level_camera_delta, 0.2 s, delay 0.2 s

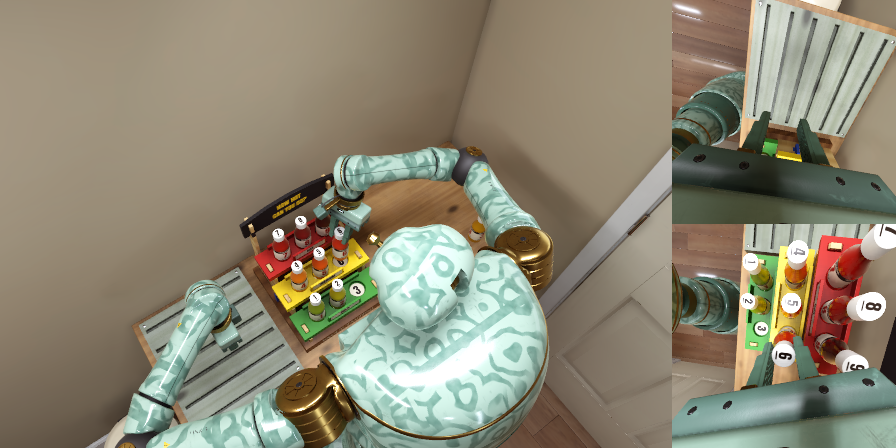R -3 1152 624, -15 96 -22, -81 0 59, 27. L -259 1184 377, 1 100 0, -56 1 83, 39. Base. Camera 2168, -1 87 49, 100 1 0

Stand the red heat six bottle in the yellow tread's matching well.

R500511500500500500490 L500500500 B500500500
